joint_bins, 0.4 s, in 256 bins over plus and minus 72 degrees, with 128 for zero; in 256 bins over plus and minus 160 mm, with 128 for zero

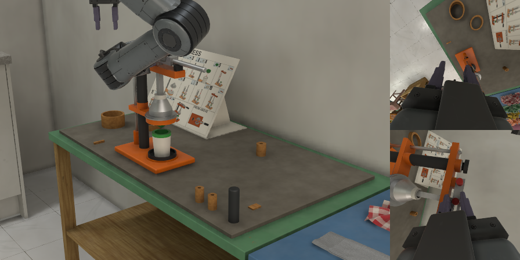R joints 43 43 -115 120 58 -24 -74, 400 -28 1120, 79 58 -20, -1 34 94, 26. L joints 117 44 -129 121 -64 7 -146, 415 245 1182, 0 0 -100, 80 -60 0, 47. Torso joints 643. Base. Camera -472 -1411 1467, 57 75 -33, 80 -60 -1

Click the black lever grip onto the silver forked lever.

128 129 126 130 130 129 126 79 128 128 128 128 128 128 128 127 128 128 128 128
